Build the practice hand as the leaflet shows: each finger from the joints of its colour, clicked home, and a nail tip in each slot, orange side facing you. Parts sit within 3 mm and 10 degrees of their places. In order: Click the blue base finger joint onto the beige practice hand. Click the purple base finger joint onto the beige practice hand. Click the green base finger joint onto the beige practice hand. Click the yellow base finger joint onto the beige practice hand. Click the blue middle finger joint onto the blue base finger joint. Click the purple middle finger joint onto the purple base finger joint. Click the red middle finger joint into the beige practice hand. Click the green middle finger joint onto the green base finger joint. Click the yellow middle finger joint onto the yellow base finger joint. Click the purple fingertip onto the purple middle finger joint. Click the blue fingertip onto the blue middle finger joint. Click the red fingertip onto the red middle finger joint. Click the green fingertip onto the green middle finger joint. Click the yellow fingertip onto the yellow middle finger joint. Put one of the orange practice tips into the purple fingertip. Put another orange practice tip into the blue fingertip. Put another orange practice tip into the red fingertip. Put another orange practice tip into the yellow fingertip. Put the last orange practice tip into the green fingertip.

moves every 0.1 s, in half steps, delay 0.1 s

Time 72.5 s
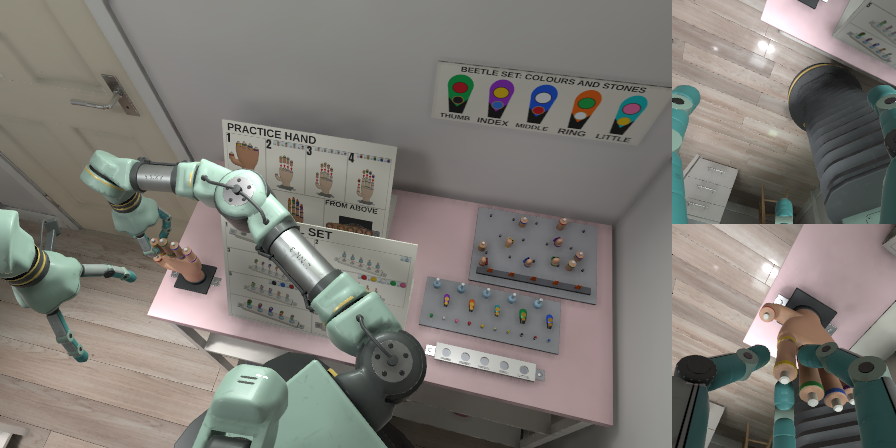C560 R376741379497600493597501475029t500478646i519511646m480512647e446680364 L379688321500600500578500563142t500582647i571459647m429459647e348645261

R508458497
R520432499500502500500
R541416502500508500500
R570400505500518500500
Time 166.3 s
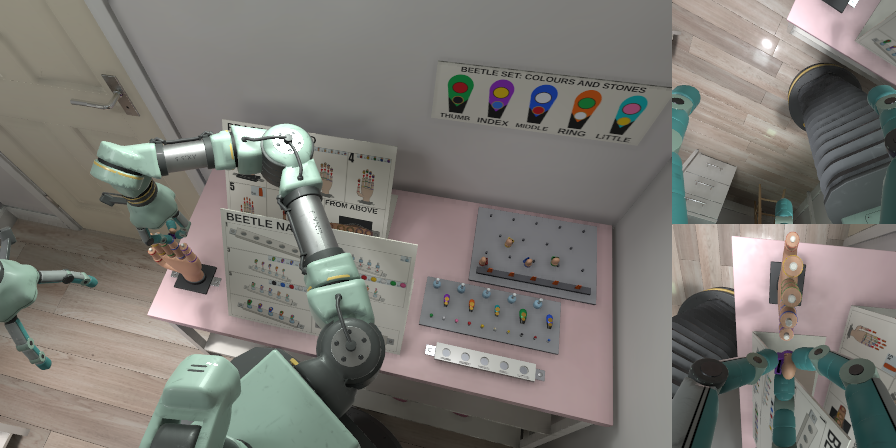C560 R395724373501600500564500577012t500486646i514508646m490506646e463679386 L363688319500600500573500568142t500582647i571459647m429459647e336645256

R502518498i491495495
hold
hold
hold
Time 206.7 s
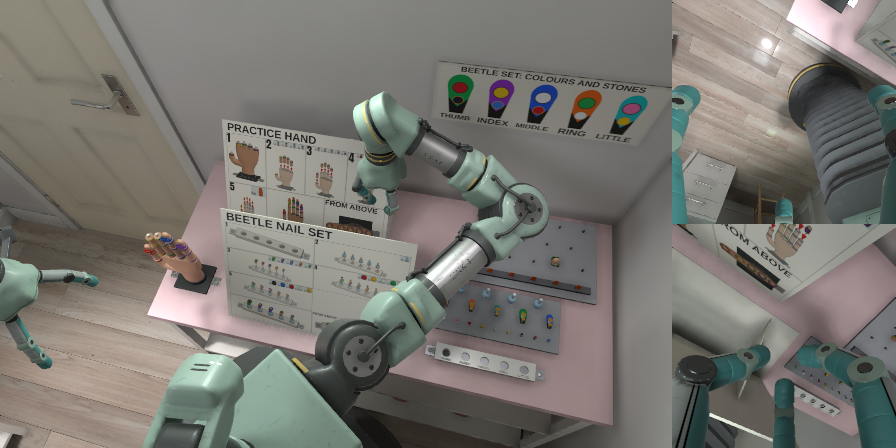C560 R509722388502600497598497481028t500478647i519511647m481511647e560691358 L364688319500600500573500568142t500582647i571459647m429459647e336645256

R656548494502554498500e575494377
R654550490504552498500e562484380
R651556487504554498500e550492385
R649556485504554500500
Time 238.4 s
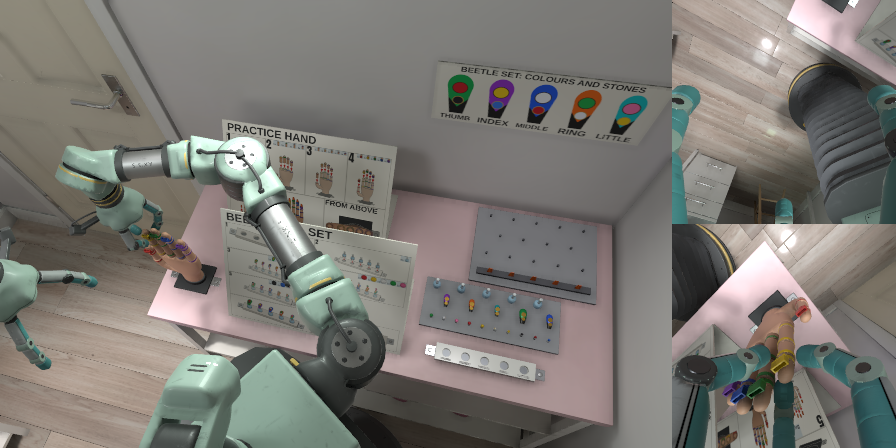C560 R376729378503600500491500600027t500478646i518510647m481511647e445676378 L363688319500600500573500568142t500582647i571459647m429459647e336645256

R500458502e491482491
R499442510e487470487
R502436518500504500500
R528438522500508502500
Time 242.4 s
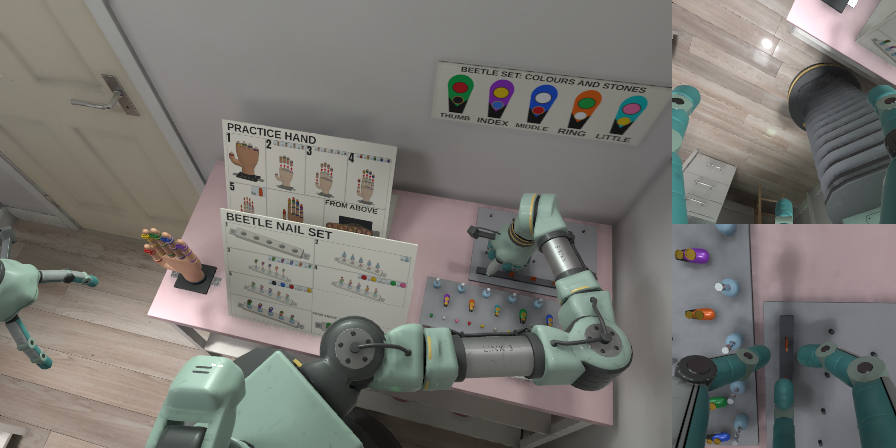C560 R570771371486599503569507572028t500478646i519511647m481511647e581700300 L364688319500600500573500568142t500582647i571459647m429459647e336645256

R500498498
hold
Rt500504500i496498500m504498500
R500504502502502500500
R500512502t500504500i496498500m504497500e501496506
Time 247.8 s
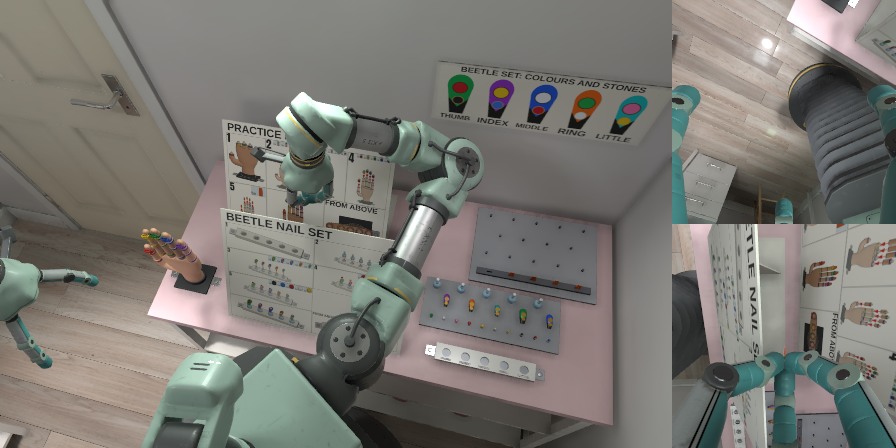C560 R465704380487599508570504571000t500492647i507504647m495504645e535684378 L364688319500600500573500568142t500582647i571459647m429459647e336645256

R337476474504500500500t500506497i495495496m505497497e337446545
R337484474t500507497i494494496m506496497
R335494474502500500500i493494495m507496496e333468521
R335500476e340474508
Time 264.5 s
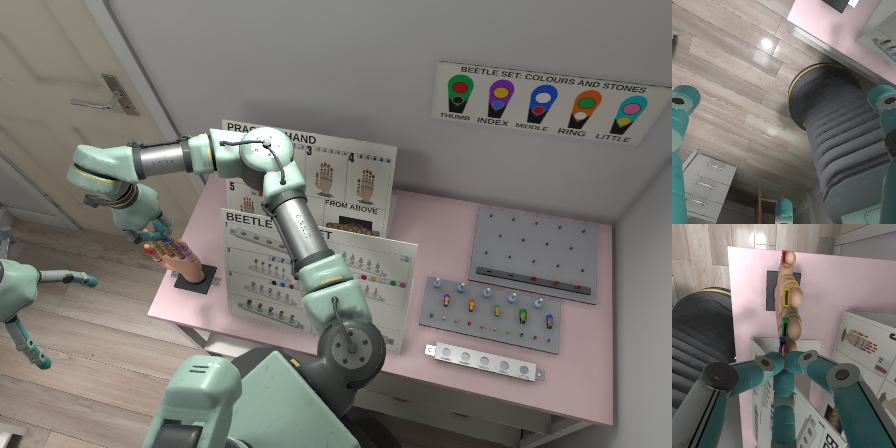C560 R389721374505600504565494576000t500492647i507504647m494503646e454676382 L363688319500600500573500568142t500582647i571459647m429459647e337645256

R502498498
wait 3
R502498498
hold
R504500498t500507496i495495496
R504502498
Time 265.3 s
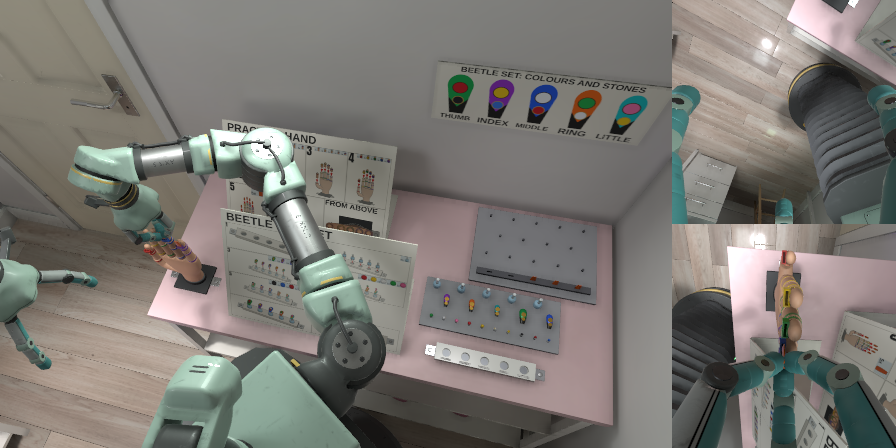C560 R389722374505600504565494576000t500492647i507504647m494503646e454676382 L363688319500600500573500568142t500582647i571459647m429459647e337645256

R504504498
R504504498
hold
R502500498
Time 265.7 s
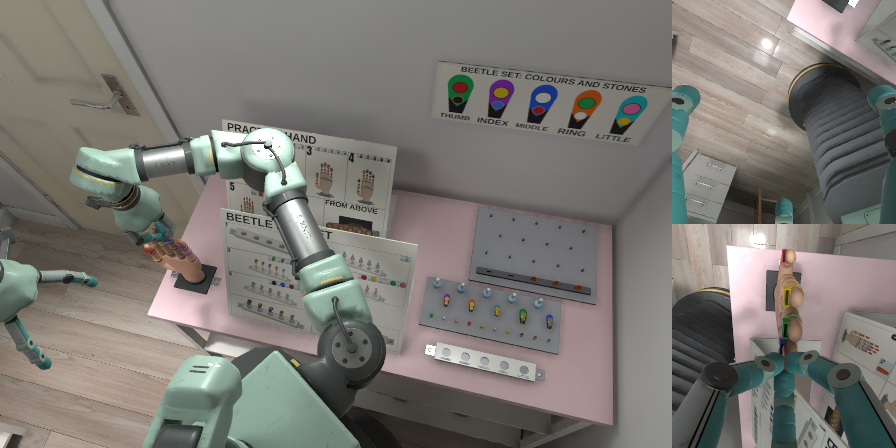C560 R389723374505600504565494576000t500492646i507504647m494504646e455677382 L363688319500600500573500568142t500582647i571459647m429459647e337645256

hold
hold
Rt500503499i497497499m502499499
Rt500499500i499500500m501500500
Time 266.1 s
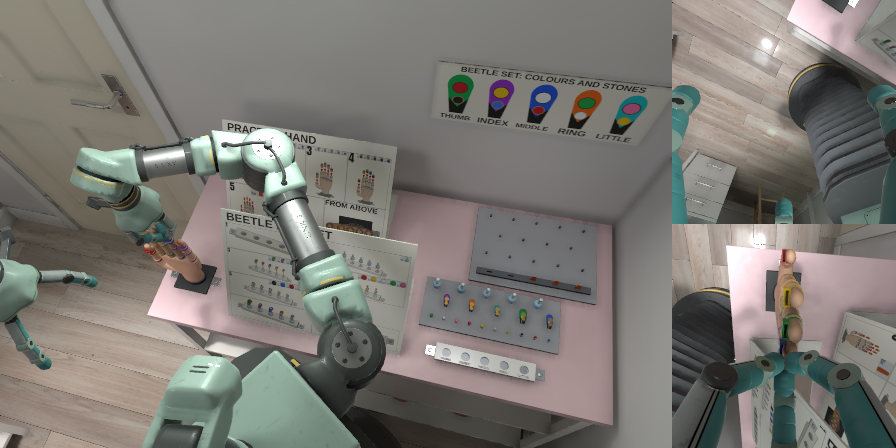C560 R389723374504600504565494576000t500492646i507504647m494504646e455677382 L363688319500600500573500568142t500582647i571459647m429459647e337645256

Rt500499500i501501500m499501500
Rt500497500i503501500m497502500
Rt500497500i504502500m496502500
Rt500493499i507504499m493504500
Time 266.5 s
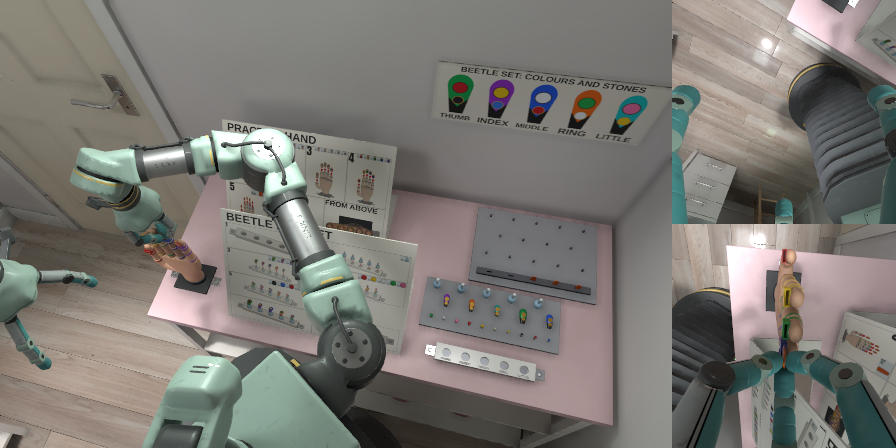C560 R389723374505600504565494576004t500490647i509505647m492505646e455677382 L363688319500600500573500568142t500582647i571459647m429459647e337645256

Rt500494500i506503500
Ri504502500
hold
hold
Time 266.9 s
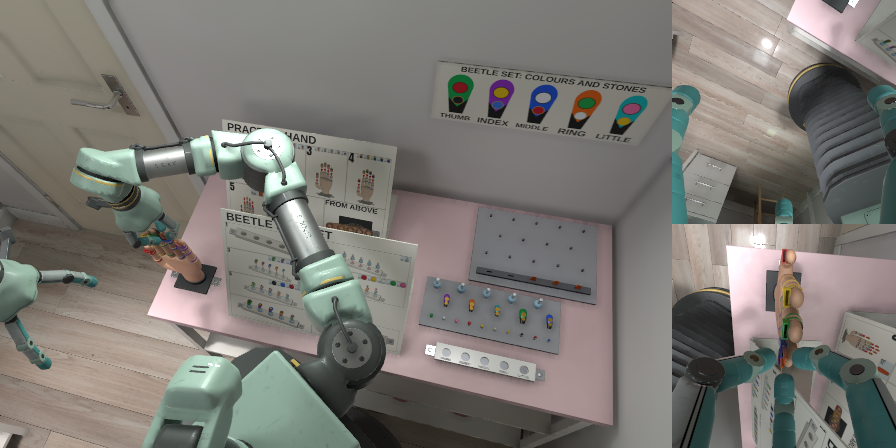C560 R389723374505600504565494576017t500483647i515509647m486508646e455677382 L363688319500600500573500568142t500582647i571459647m429459647e337645256

R502488498m499500501
R502468498
R510446499
R524428504500504500500
R553424511500516498500
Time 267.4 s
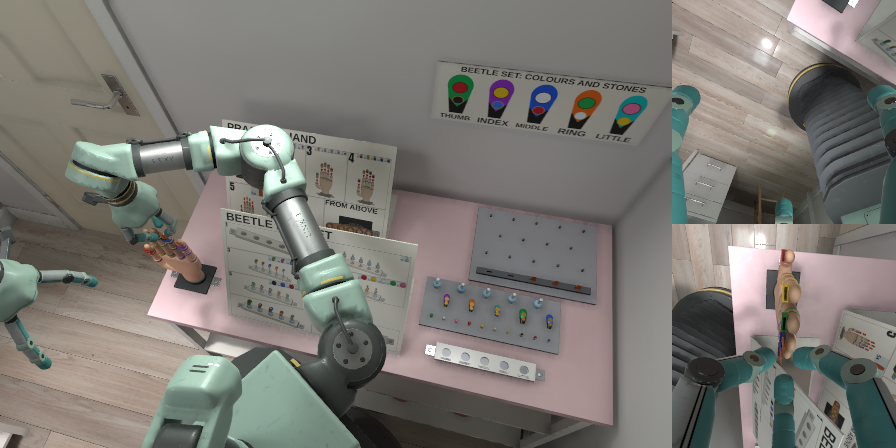C560 R390717374504600504565494576018t500483647i515509647m485508647e455674382 L363688319500600500573500568142t500582647i571459647m429459647e337645256

R586430518500532498500
R615446528500546496500
R638462534500556496500
R650476537502560496500
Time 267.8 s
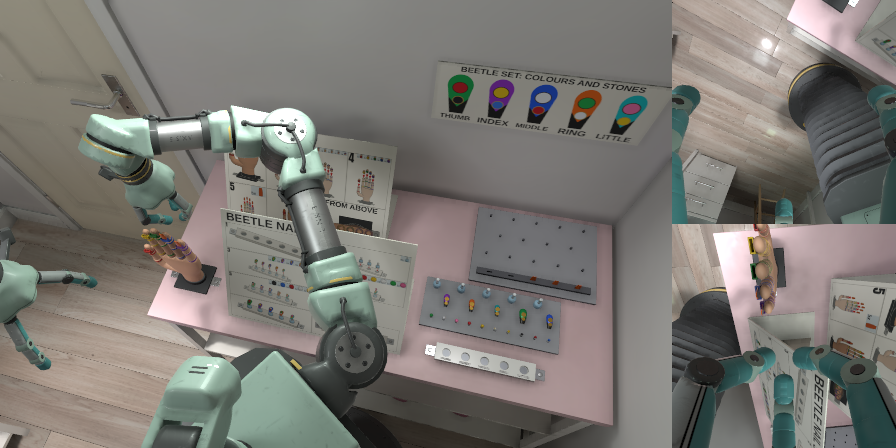C560 R404707377506600503578493563018t500483647i515509647m485508647e465667384 L363688318500600500573500568142t500582647i571459647m429459647e337645256

R656488538502562496500
R658500536502564496500e643500507
R658512536501564494500e643508499
R656522536501564494500e642524493
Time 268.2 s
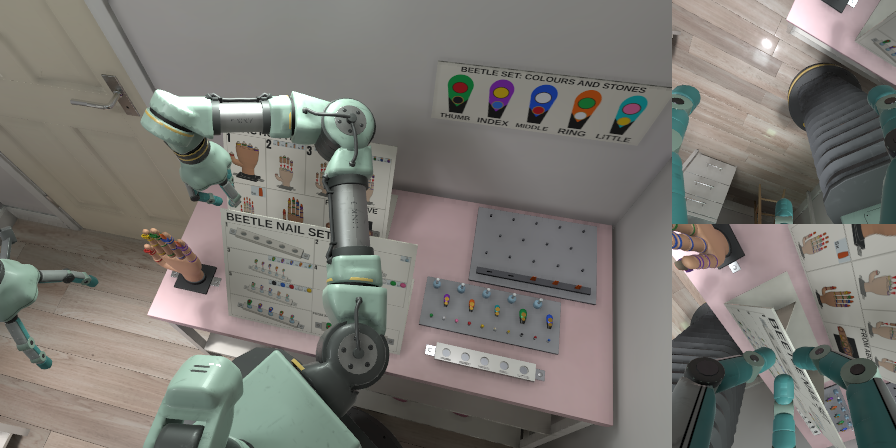C560 R430705384509600501595491530018t500483647i515509647m485508647e489666387 L364688319500600500573500568142t500582647i571459647m429459647e337645256

R652532535501564494500e637534486
R650540535504564496500e635542478
R648548533504564496500e630550470
R649548529506564495500e625556463
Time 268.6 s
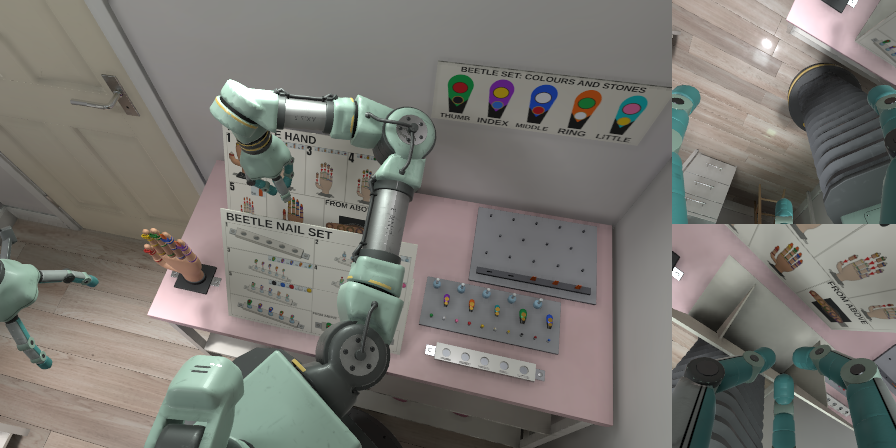C560 R457711391511599498599489493018t500483647i515509647m485508647e514671385 L364688319500600500573500568142t500582647i571459647m429459647e337645256

R651548523503564494500
R652544515505564493500
R653540504505562493500
R654534494506562495500
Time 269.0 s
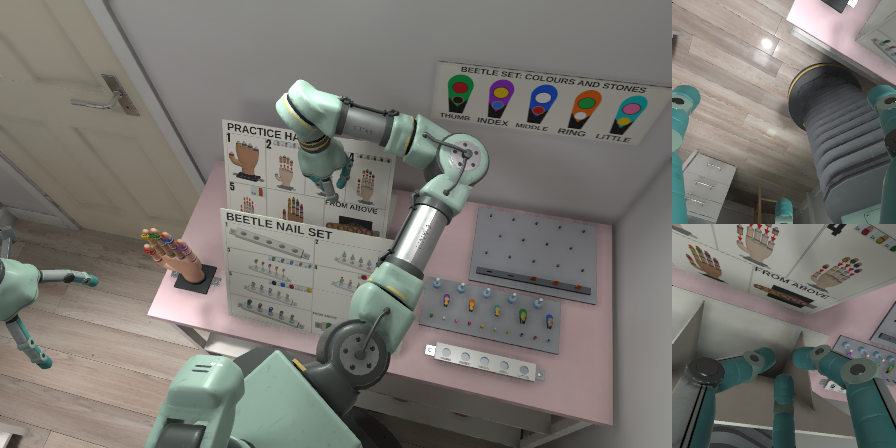C560 R483720395513599496589487456018t500483647i515509647m485508647e536680377 L364688319500600500573500568142t500582647i571459647m429459647e337645256

R655530484506562495500
R655528476506564495500
R656526470507564493500e595534397 Le500502504
R655526464507564493500e592514387
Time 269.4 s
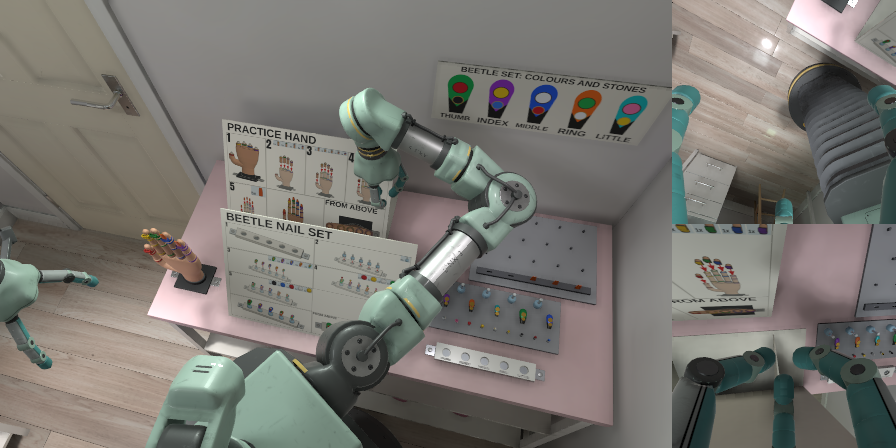C560 R509726392513599494566487426018t500483647i515509647m485508647e555690362 L364688319500600500573500568142t500582647i571459647m429459647e337645256

R655528462507564493500e586498378
R651532458508564495500e575492375
R649538457510562495500e565488374
R647544455510562495500e555484373
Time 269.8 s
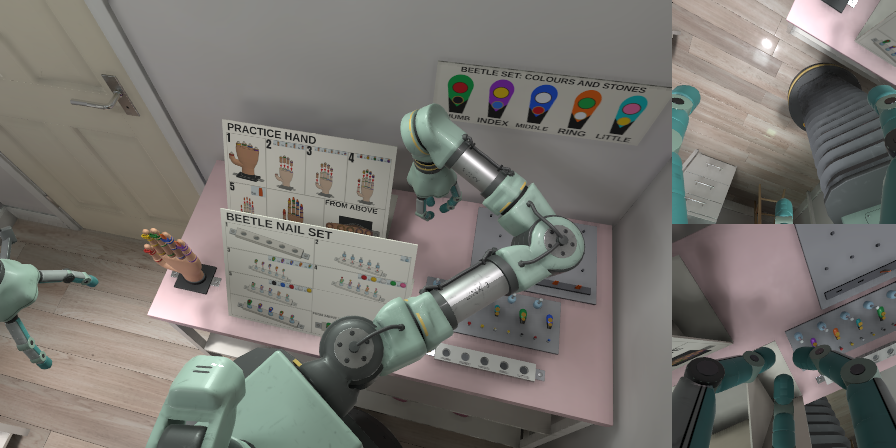C560 R535731386513599493534489406018t500483647i515509647m485508647e571692342 L364688319500600500573500568142t500582647i571459647m429459647e336645256

R646550453510562495500e541482378 Le502500504
R644552451510564495500e532494389
R644554451510564495500e521514400
R642554451512564495500e516532408
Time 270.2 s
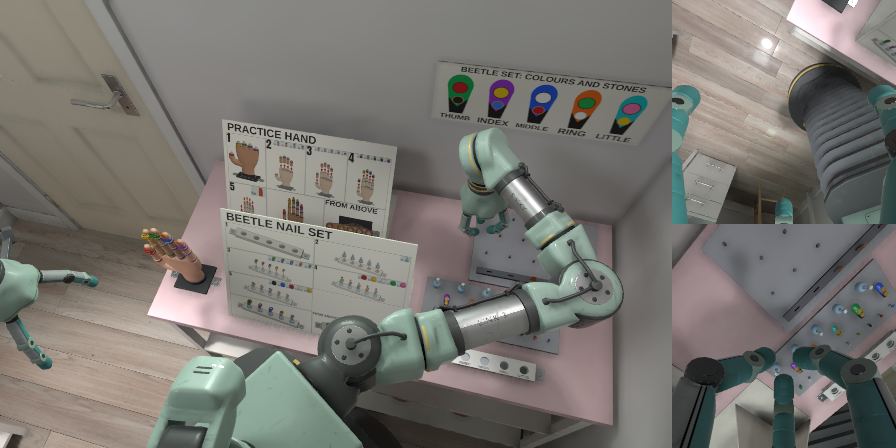C560 R560740379514599494497494400018t500483647i515509647m485508647e579689320 L364688319500600500573500568142t500582647i571459647m429459647e336645256

R642554451512562495500e511528417
R644556449512562495500e506532427
R644554449512562495500e503524440
R642558449512560495500e500530450
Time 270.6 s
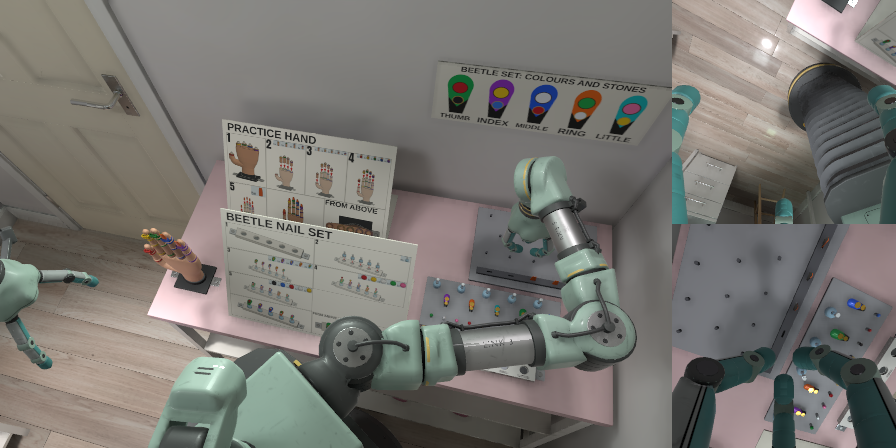C560 R585750371514599495460501408018t500483647i515509647m485508647e581694305 L364688319500600500573500568142t500582647i571459647m429459647e337645256

R638562452512556495500e499528466
R626564455510544495500e498526478
R607566462506530495500
R576562473
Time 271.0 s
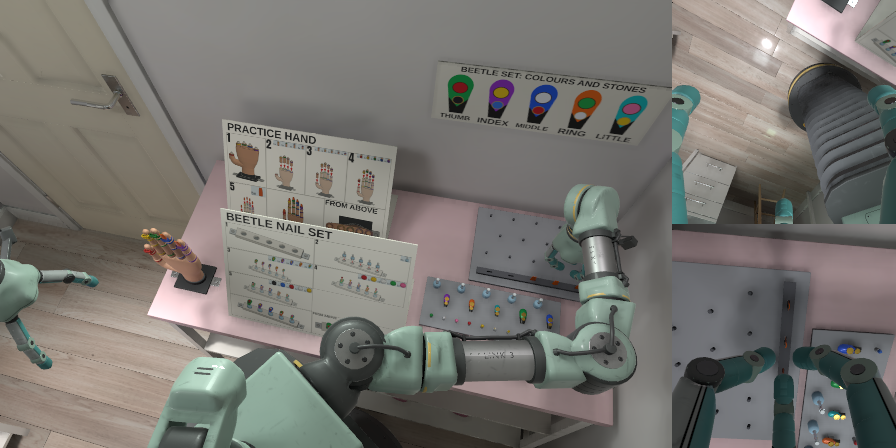C560 R608761363514599496434506425018t500483647i515509647m485508647e581699298 L364688319500600500573500568142t500582647i571459647m429459647e336645256

R543556484502506498500
R518542494
R504524498
hold
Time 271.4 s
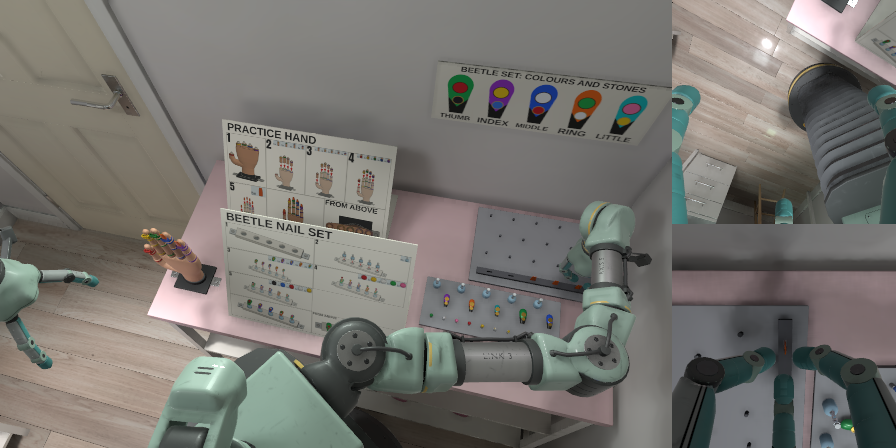C560 R616771360515599496431508428018t500483647i515509647m485508647e580705298 L364688319500600500573500568142t500582647i571459647m429459647e336645256

hold
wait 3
R498496496
hold
hold
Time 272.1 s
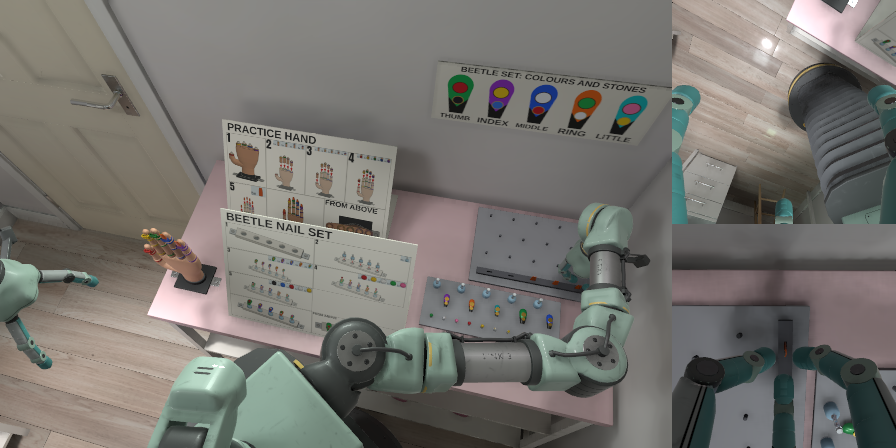C560 R616771360515599496431508428018t500483647i515509647m485508647e580705298 L364688319500600500573500568142t500582647i571459647m429459647e336645256

hold
R498514498t500501500i499499500m502499500
R496530496t500504498i495497497m506497497e498510504
R496538496t500501500i499500500m501499500e498508504
R498532496e501502508
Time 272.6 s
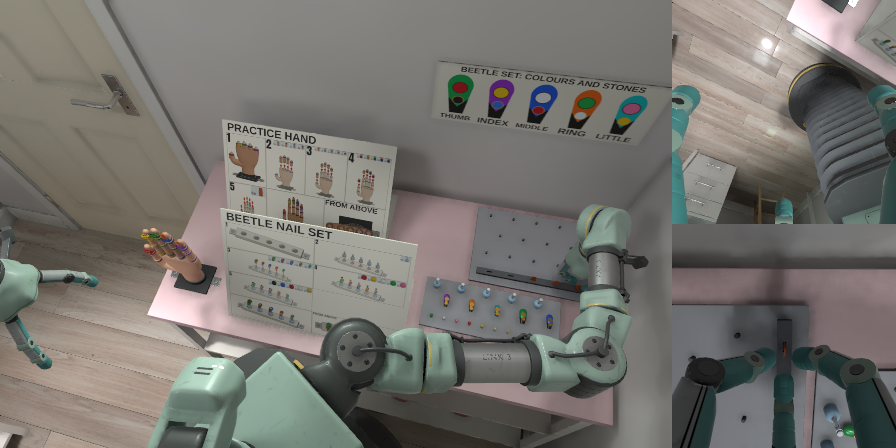C560 R615775360515599496431508428012t500485646i512507645m488507646e580706298 L364688319500600500573500568142t500582647i571459647m429459647e336645256

R500518498t500499501i501501501m498501501
hold
hold
hold
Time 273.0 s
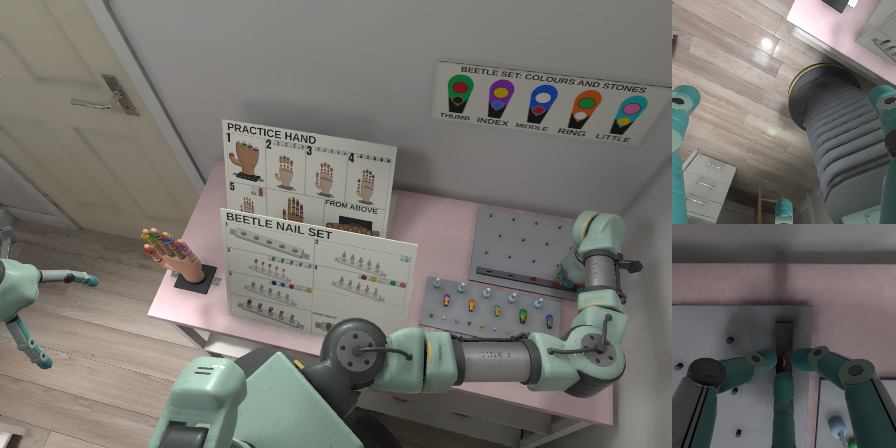C560 R615778360515599496431508428015t500484647i513508646m487507647e580706298 L364688319500600500573500568142t500582647i571459647m429459647e337645256

Rt500504500i497498500m504498500
Rt500505500i496498500
Rt500505500i496498500m505498500
Rt500505500i496497500m505497500
Rt500505500i496497500m505497500
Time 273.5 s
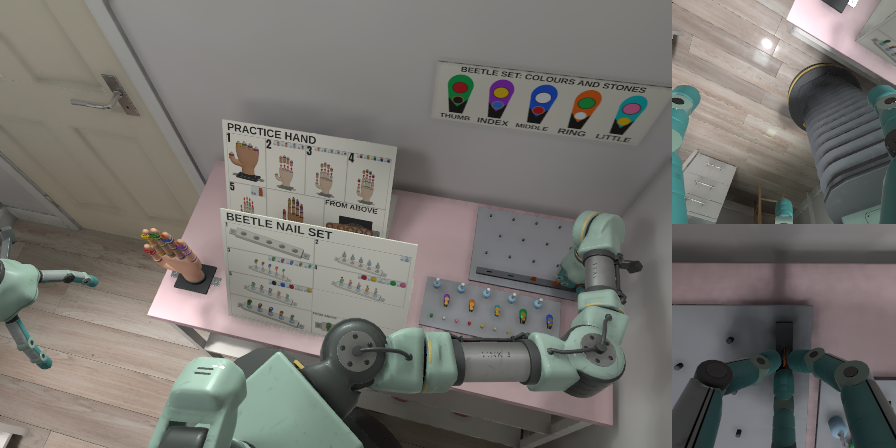C560 R615778360515599496431508428007t500489647i510506646m490506647e580706298 L364688319500600500573500568142t500582647i571459647m429459647e337645256

Rt500505500i496497500m505497500
Rt500502499i498499499m503498499
Rt500505496i494496495m506496495
R500494498t500507495i492495494m509495493
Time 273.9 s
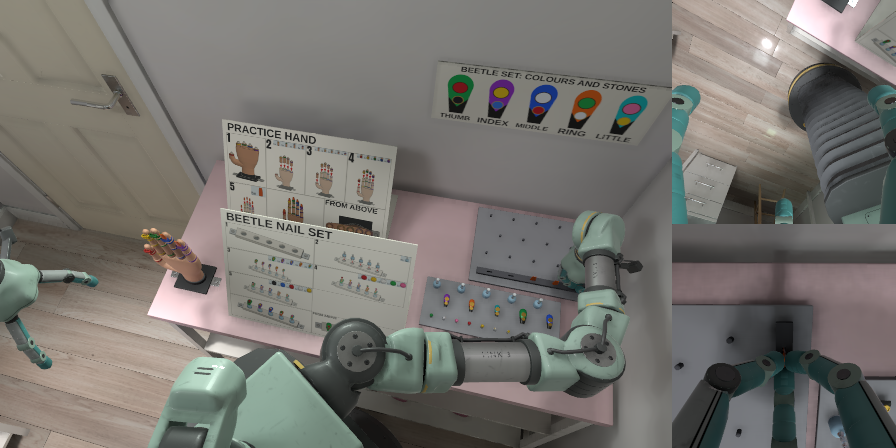C560 R615778360515599496431508428001t500492648i508505647m494504648e580706298 L364688319500600500573500568142t500582647i571459647m429459647e337645256

R500478498t500504498i495497497m504497497
R498456498t500504498m503499498
R490438501i496496498m502499499
R478430506
